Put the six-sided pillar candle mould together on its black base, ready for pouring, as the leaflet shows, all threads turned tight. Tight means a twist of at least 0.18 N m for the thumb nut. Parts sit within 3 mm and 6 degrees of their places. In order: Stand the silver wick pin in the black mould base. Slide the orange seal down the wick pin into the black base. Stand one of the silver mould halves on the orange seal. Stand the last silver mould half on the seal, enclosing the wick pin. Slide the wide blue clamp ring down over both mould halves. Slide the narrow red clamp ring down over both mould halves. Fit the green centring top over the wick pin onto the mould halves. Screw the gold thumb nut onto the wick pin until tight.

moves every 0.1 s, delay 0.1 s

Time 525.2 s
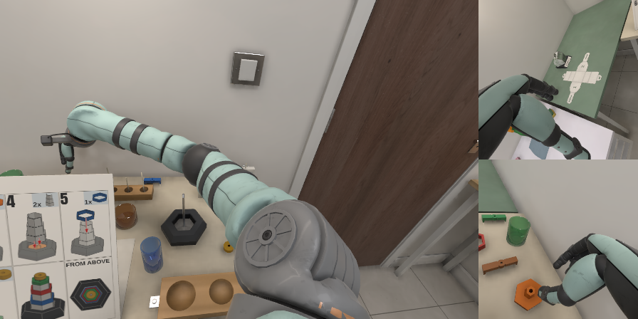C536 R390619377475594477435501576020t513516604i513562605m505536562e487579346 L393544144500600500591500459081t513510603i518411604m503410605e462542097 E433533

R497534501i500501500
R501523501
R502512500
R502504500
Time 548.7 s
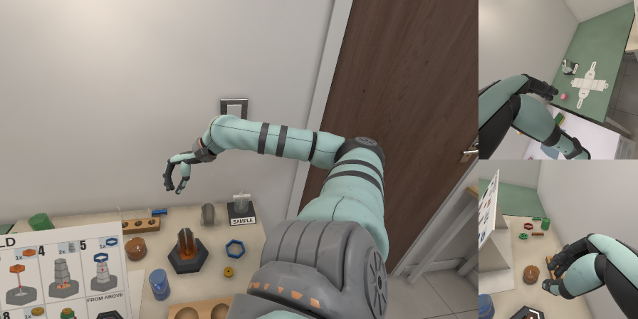C534 R460601363477589461414500552012t513527605i520552605m505552605e560565346 L382544149500600500592500460081t513510603i518411604m503410605e449543102 E433533

R500482500e500481501 L500483500e500483499
R500481500e500480501 L499481500e500482499
R500481500e499479501 L499481500e500481500
R500484500e499482501 L500484500e499485499
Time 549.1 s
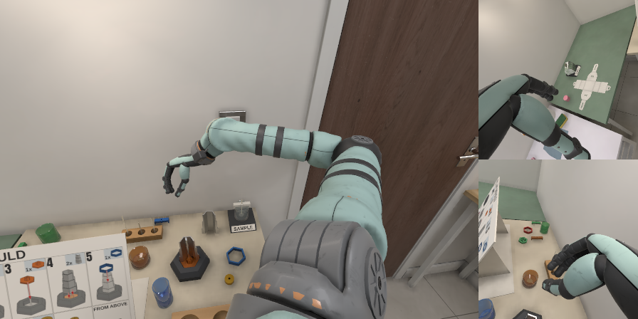C533 R458602364477589461414500551012t513527605i520552605m505552605e558564347 L379544150500600500592500460081t513510603i518411604m503410605e447542102 E433533

R500489500e499485500 L500488500e500488498
Le500493499
hold
hold
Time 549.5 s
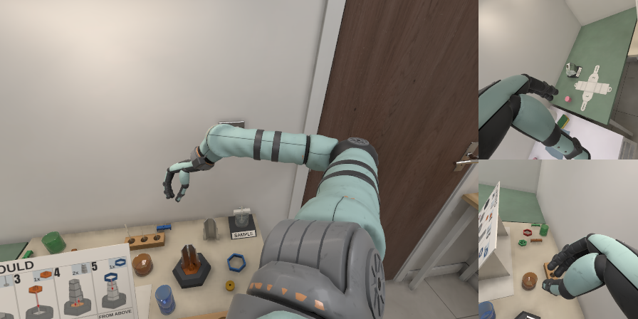C533 R456605364477589461414500552012t513527605i520552605m505552605e556566347 L378548151500600500592500460081t513510603i518411604m503410605e446545102 E433533

hold
hold
L500498500
Re498519498
Re495542494
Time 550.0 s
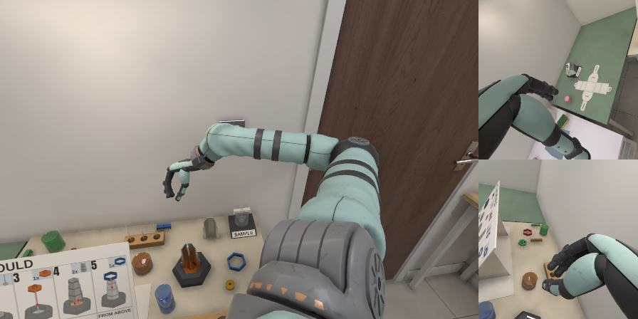C533 R457605364477589461414501552012t513527605i520552605m505552605e557569347 L378547151500600500592500460081t513510603i518411604m503410605e446545102 E433533

Re489551492
Re483552490
R500498500e477551488
Re472547487
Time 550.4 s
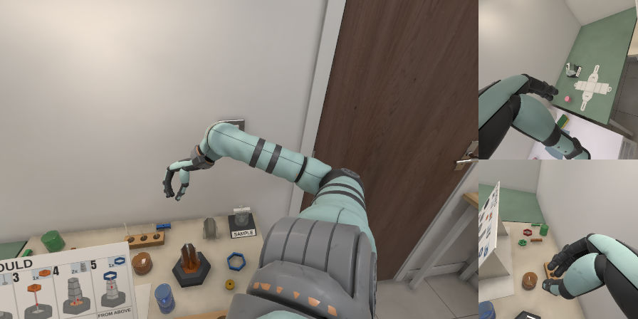C533 R457604364477589461414500552012t513527605i520552605m505552605e550591342 L378546151500600500592500460081t513510603i518411604m503410605e445544102 E433533

Re468543486
Re465537486
R500499499500499499500e475522491
hold
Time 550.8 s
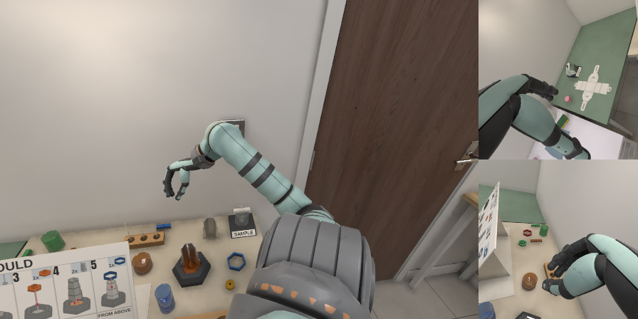C533 R457604364477589460414501551012t513527605i520552605m505552605e537607337 L378547151500600500592500460081t513510603i518411604m503410605e446545103 E433533

hold
hold
R503502503500506500500t500498500i500502500m500503500
R505507506500513500500
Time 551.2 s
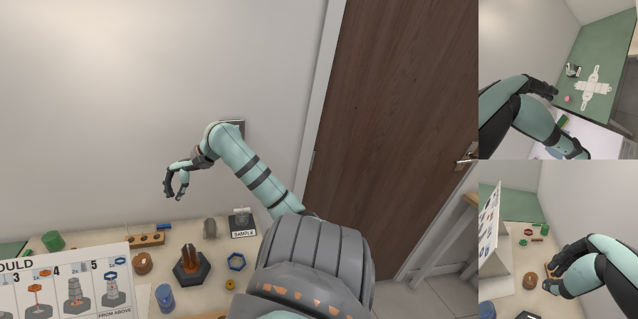C533 R457605365476589461416501554013t513527605i520552605m505552605e537608336 L378547151500600500592500460081t513510603i518411604m503410605e446545102 E433533

R508512509500519500500i500502500e505515482
R511516511501525500500e504519477
R512518513501528500500e503519475
R511518513500528500500e501518475
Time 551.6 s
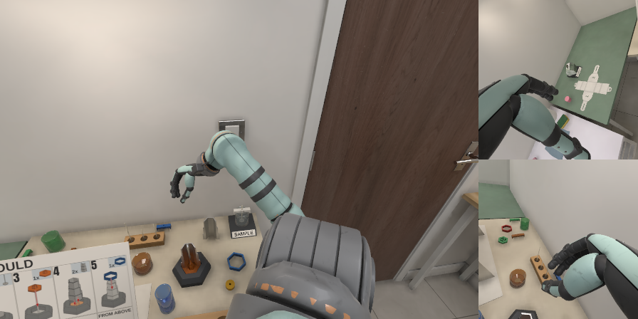C533 R461612370464589472440501580016t513525605i520554605m505554605e539615327 L378547151500600500592500460081t513510603i518411604m503410605e446545103 E433533

R511518513500528500500e497517475
R511519512500529500500e494518475
R510520512501529500500e490517476
R510519513501528500500e487515477
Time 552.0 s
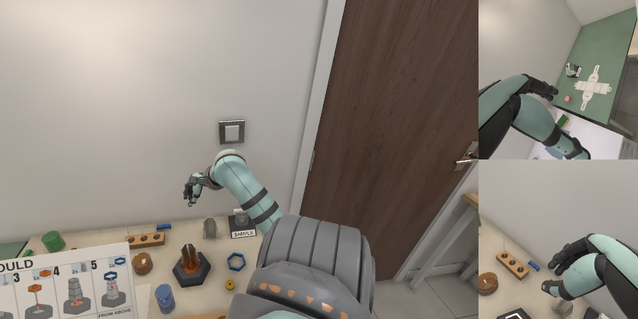C533 R465620375456589487474501597017t513525605i520554605m505554605e536623316 L378547151500600500592500460081t513510603i518411604m503410605e445545103 E433533

R510518513501528500500
R510519513500529500500
R509519513500529499500
R509519513501529499500
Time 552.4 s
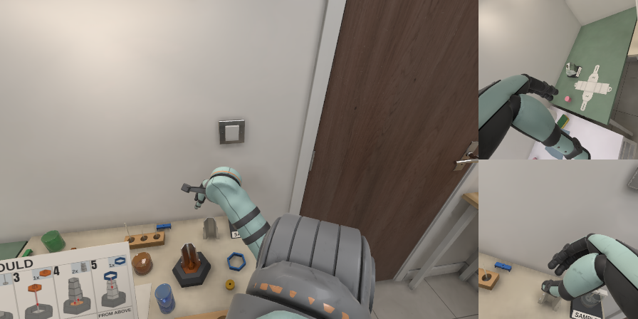C533 R469628382454589507517501599017t513525605i520554605m505555605e528628307 L378547151500600500592500460081t513510603i518411604m503410605e446545103 E433533

R509519513501529500500
R509520512500528500500e482503495
R509519513500528499500e486500502
R509520514501529499500e484499505
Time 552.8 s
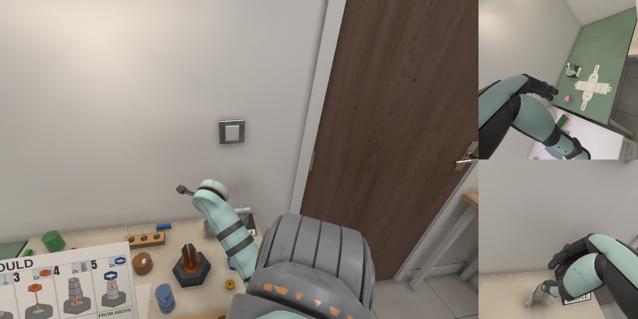C533 R474637388462589526557500582017t513525605i520554605m505555605e520630304 L378547151500600500592500460081t513510603i518411604m503410605e446545103 E433533

R508524514501528500500e483499506
R508527512500526500500e481499505
R506525508500517500500
R503520504500508500500
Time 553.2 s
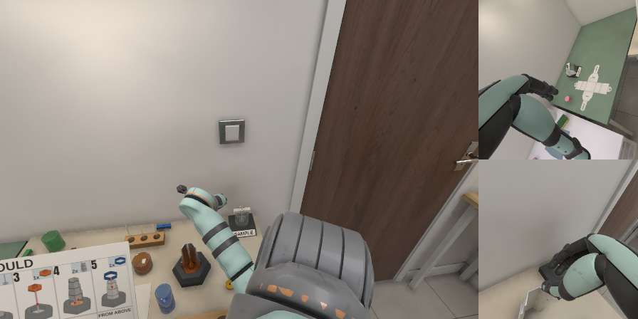C533 R478648393475588539584500554017t513525605i520554605m505555605e513629306 L378547151500600500592500460081t513510603i518411604m503410605e446545103 E433533

R501511501
hold
R501499500
hold
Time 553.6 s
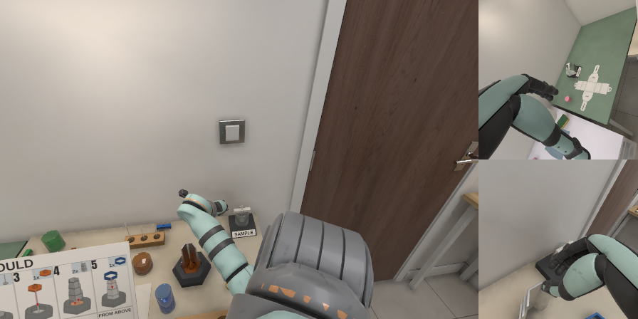C533 R478653394477588540586500550017t513525605i520554605m505555605e513629306 L378547151500600500592500460081t513510603i518411604m503410605e446545103 E433533

hold
hold
R500499501
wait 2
R501505501
R501512501
R501515501
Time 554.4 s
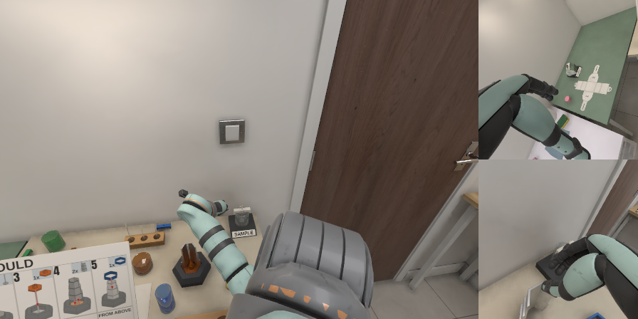C533 R478655394477588540586500551017t513525605i520554605m505555605e513629306 L378547151500600500592500460081t513510603i518411604m503410605e446545103 E433533

R501515500500501500500t500504500i500497500m500497500
R501512500t500506500i500495500m500495500
R501509500500500500500i500495500
R501505500t500505500i500495500m500495500
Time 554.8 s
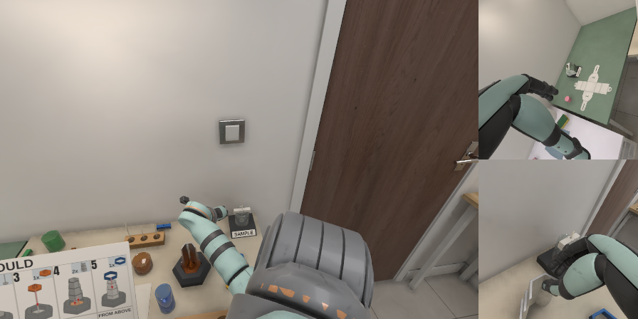C533 R478661394477588541587499550010t513528605i520551605m505551605e514629306 L378547151500600500592500460081t513510603i518411604m503410605e446545103 E433533

Rt500505500i500495500m500495500
Rt500505500i500495500m500495500
Rt500505500i500494500m500495500
Rt500502500i500497500m500499500
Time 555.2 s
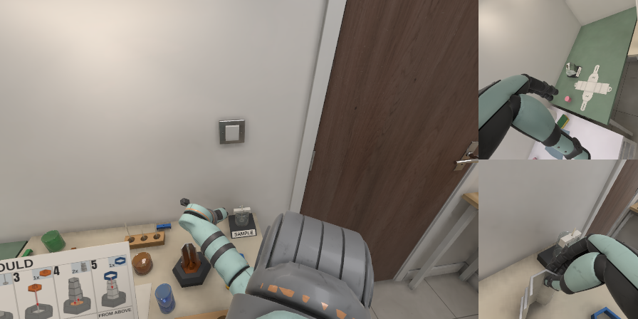C533 R479662394477588541587499550001t513533605i520546606m505546606e514629306 L378547151500600500592500460081t513510603i518411604m503410605e446545103 E433533

Rt501508497i499496498m500497498
Rt502514494i498494497m499495497
Rt502519492i498494497m499493496
R500497501t502518492i498495496
